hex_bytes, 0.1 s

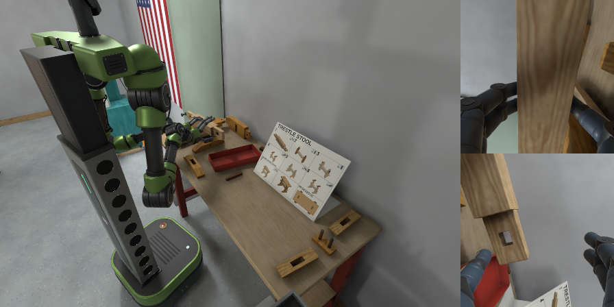R -121 634 1147, 73 2 68, 9 -99 -6, 117, tips 0 -68 146, 12 66 147, -12 67 147. L -191 688 1314, 79 -2 61, 2 100 1, 50, tips 0 41 145, 12 -26 146, -12 -25 146. Base. Camera 833, -1 57 82, 100 2 0

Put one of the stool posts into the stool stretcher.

8F489185782D71D95D123800800800800813803800800800800800800800800800B8C800800800800800800800800800800800800
